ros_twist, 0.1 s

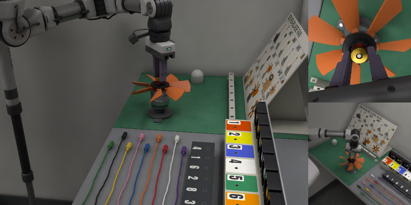R 724 23 956, 0 0 -100, -60 80 0, 28. Base. Camera 909 -1207 1437, -15 90 -42, 99 16 -1

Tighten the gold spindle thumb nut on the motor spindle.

twist: {linear: {x: 0.000, y: 0.000, z: 0.000}, angular: {x: -0.02, y: 0.00, z: -2.04}}
gripper: {position: 0.000}
cmd_vel: {linear: {x: 0.000, y: 0.000}, angular: {z: 0.00}}
